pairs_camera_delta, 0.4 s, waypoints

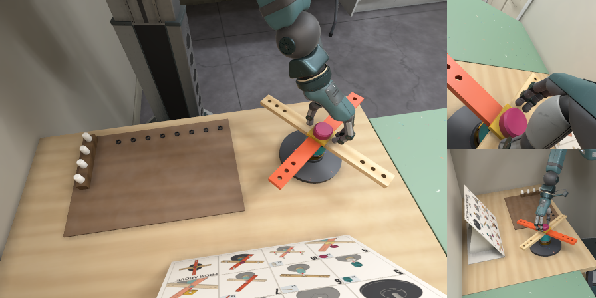R 240 -48 567, 6 50 87, 76 54 -36, 55, tips 16 11 125, 24 82 126, 7 82 125. Base. Camera 605, -5 -51 -86

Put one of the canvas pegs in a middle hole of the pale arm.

position x=-2 y=-5 z=-8 rotation rx=+0.0 ry=-0.8 rz=+0.1 grip=-1 thumb thumb_x=-1 thumb_y=+1 thumb_z=+0 index index_x=+0 index_y=+1 index_z=+0 middle middle_x=+0 middle_y=+0 middle_z=+0 | base forward=+0 left=+0 turn_left=+0.0
